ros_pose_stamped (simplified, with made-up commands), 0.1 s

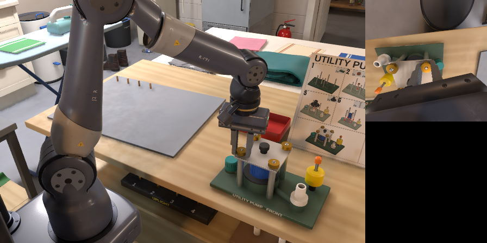R 371 -268 134, 0 0 -100, -18 98 0, 24. Base. Camera -275 -528 651, 70 47 -53, 54 -84 -4
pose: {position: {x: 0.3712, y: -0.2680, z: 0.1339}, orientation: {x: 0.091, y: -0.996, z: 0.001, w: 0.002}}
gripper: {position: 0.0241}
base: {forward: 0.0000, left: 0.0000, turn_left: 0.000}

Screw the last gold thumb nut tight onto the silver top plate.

pose: {position: {x: 0.3728, y: -0.2666, z: 0.1336}, orientation: {x: -0.122, y: -0.993, z: 0.000, w: 0.002}}
gripper: {position: 0.0000}
base: {forward: 0.0001, left: 0.0000, turn_left: 0.000}
